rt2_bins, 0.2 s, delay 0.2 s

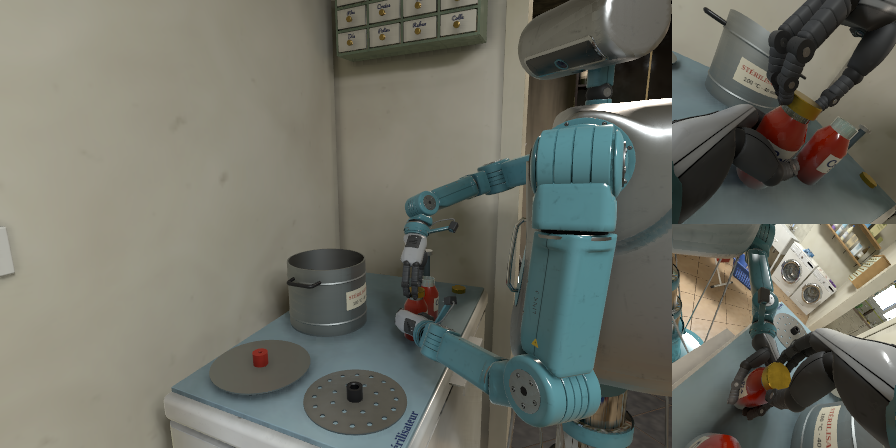R 393 -50 139, 1 -1 -100, -13 99 -1, 36, tips 15 21 124, 24 73 125, 7 72 124. L 391 -81 57, 10 -96 -27, -99 -10 0, 21, tips 15 -29 122, 21 -68 123, 4 -63 123. Base. Camera -12 837 504, 57 -80 -19, -81 -58 -4

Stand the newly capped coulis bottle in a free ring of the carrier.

0 128 128 128 129 128 63 198 128 128 128 128 128 128 128 128 128 128 128 128 128 128 128 238 128 128 128 128 128 128 128 128 128 128 128 128
